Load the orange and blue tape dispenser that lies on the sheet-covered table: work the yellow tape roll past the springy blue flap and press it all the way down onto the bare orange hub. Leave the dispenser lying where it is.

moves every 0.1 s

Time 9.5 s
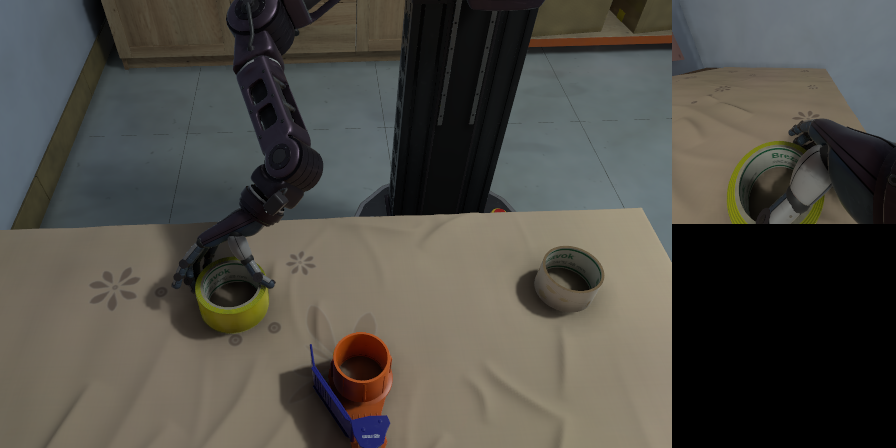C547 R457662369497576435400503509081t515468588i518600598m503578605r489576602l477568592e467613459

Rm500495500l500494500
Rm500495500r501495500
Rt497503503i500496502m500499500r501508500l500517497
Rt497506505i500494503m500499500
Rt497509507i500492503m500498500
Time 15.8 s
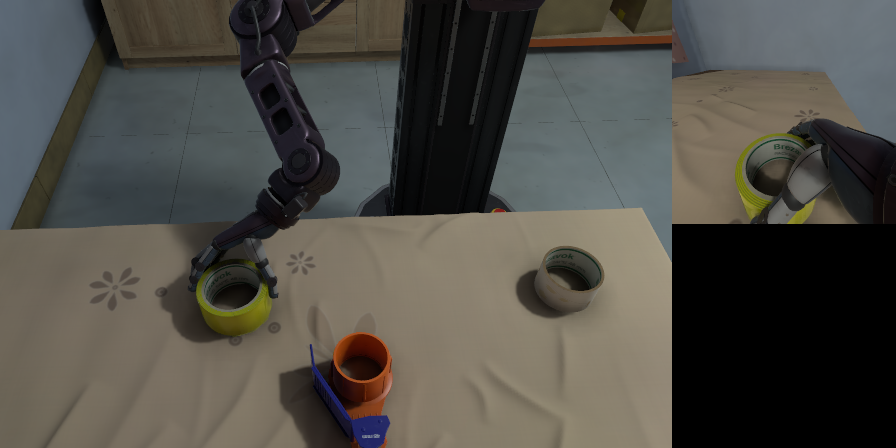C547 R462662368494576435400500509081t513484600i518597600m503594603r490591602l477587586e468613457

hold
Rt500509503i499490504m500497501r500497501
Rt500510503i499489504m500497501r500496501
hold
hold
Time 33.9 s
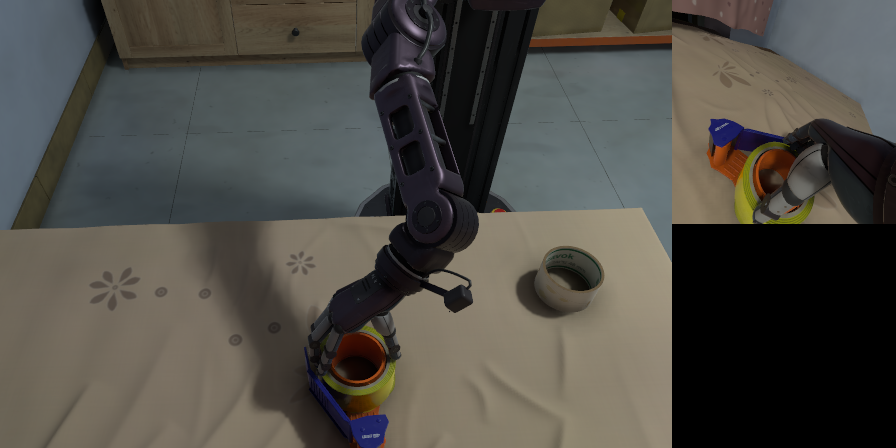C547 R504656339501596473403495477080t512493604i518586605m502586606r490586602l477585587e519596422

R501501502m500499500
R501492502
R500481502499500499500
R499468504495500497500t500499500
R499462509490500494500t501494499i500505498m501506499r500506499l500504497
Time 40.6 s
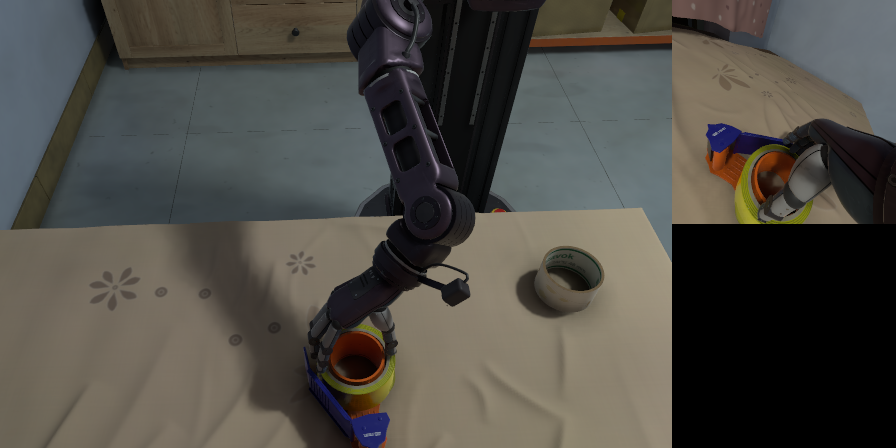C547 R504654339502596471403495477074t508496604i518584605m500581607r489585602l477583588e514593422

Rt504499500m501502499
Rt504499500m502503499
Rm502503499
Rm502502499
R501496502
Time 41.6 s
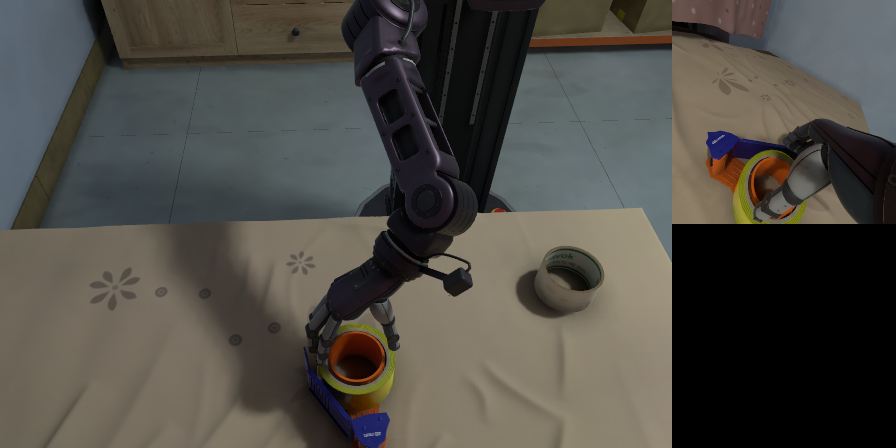C547 R504650339502596471403496477077t512495605i518584605m503584605r490585602l477583588e512590422

R501494501
R501495501
hold
R501498501
hold
hold
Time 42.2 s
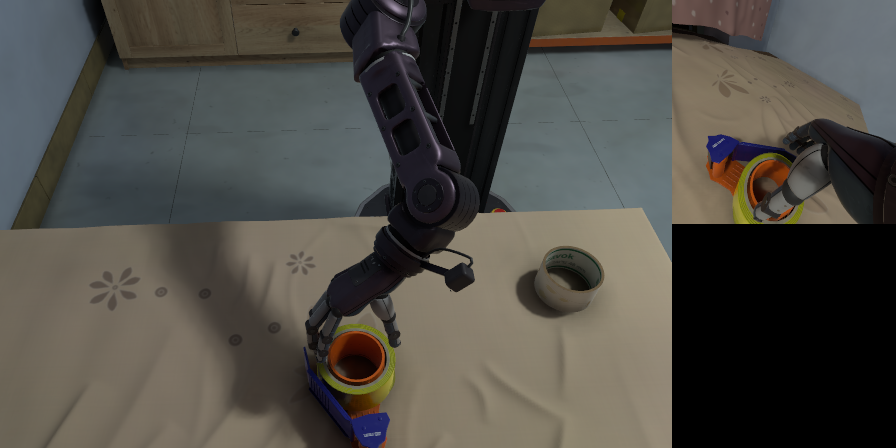C547 R504648339502596471403496477077t512495605i518584605m503584605r490585602l477583588e512589422

R500487503497500499500t500491496i500511495m500512496r500512496l500509494
R499474505494500497500t500482492i500521489m500518492r500517492l499518486
R497464510490500494500t500480489
R496464514487499492500t499486492m500512493r500510494
R496466515487499493500m500506496r500507496
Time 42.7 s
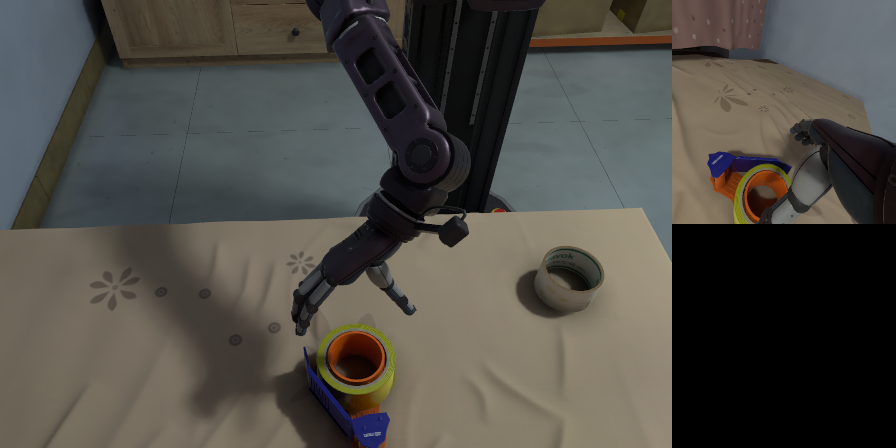C547 R503636342509591459403499477081t513475595i518604595m503602597r490602595l476599577e498579426

R498471514489500494500t500498498r500504497l499503497
R500482509494500496500
R501492504
hold
hold
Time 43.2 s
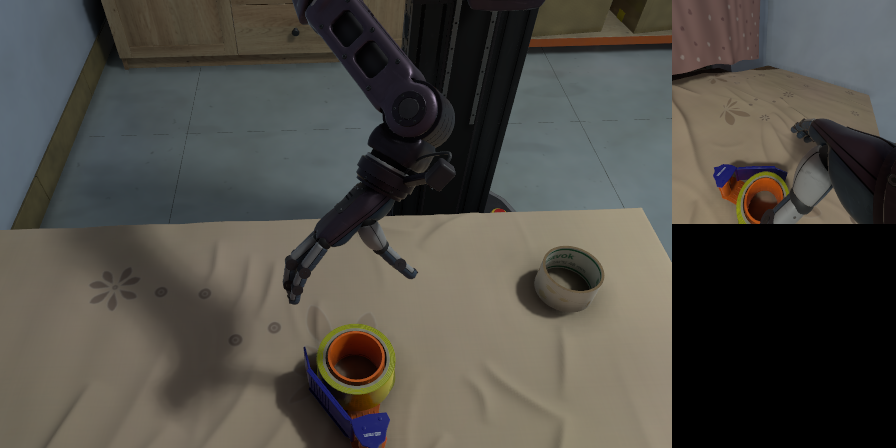C547 R503628345514586451403503477081t513473593i518605594m503606595r490605592l475602574e490574431

hold
hold
hold
hold
hold
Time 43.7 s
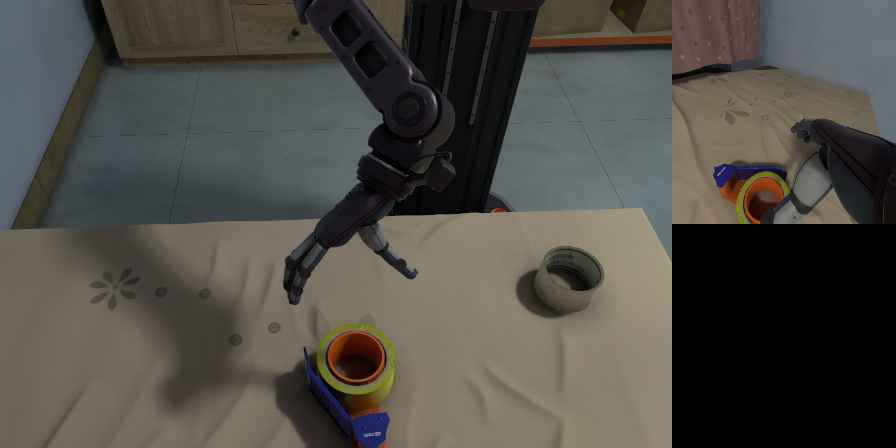C547 R503628345514586451403503477081t513473593i518605594m503606595r490606592l475602574e490574431

hold
hold
hold
hold
hold
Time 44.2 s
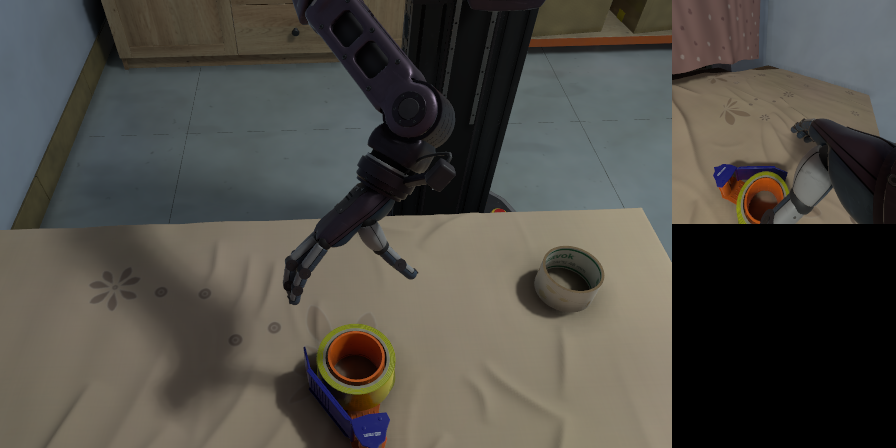C547 R503628345514586451403503477081t513473593i518605594m503606595r490606592l475602574e490574431

done
